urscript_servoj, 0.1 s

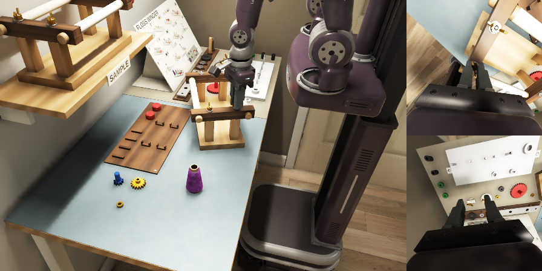R joints 30 -3 48 98 -1 37 -29, 338 -348 199, -1 0 -100, 1 100 0, 45. L joints -1 12 23 136 2 10 -144, 286 183 155, -1 -1 -100, 61 -80 0, 14. Torso joints 737. Base. Camera 177 1026 700, 19 -76 -63, -97 -26 1
servoj([0.5152, -0.0480, 0.8438, 1.7028, -0.0121, 0.6468, -0.4988]) # right
rq_move(132) # right
servoj([-0.0178, 0.2016, 0.4023, 2.3768, 0.0352, 0.1715, -2.5081]) # left
rq_move(217) # left
set_torso([0.737])
set_base([0.000, 0.000, 0.0000])

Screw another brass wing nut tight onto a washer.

servoj([-0.0239, 0.1913, 0.4189, 2.3706, 0.0147, 0.1642, -2.7470]) # left
rq_move(233) # left
set_base([0.000, 0.000, -0.0002])
